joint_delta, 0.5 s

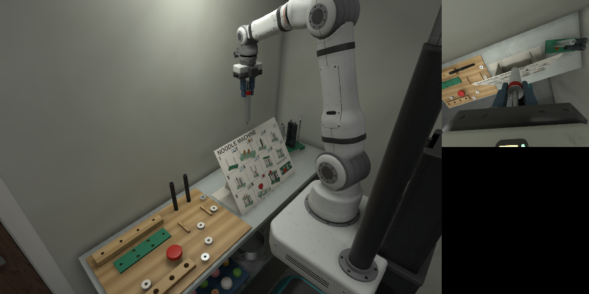R joints 16 13 96 0 71 -2, 527 -137 444, 0 0 -100, -25 -97 0, 29. Torso joints 597. Base. Camera -122 649 810, 62 -59 -53, -71 -71 -4

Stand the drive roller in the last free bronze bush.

R661567402497529339471
